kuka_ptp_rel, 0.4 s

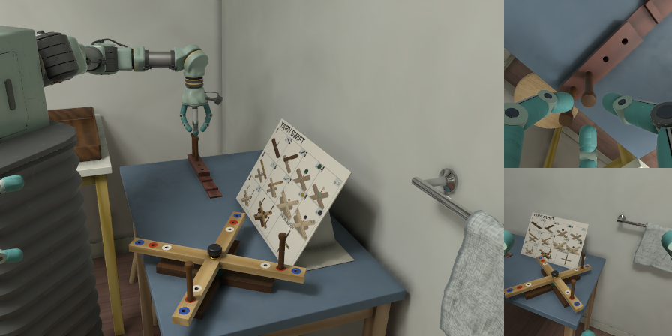R joints 14 30 27 133 -105 95 -119, 390 -198 1168, 43 90 -7, 82 -43 -39, 142, tips 0 -82 147, 71 41 147, -71 41 147. L joints 112 123 -109 82 -135 106 -131, 85 738 918, 1 0 -100, 52 -85 0, 32, tips 0 24 146, 21 -12 146, -21 -12 146. Torso joints 419. Base. Camera 929 -554 1477, -40 82 -42, 89 45 2

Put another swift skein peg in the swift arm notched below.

R: PTP_REL {A1 -0.07, A2 -0.03, A3 -0.01, A4 -0.01, A5 -0.01, A6 -0.01, A7 -0.08}
L: PTP_REL {A1 6.53, A2 0.84, A3 -7.90, A4 -2.87, A5 -0.84, A6 -4.69, A7 0.71}
L: GRIP(32.7)
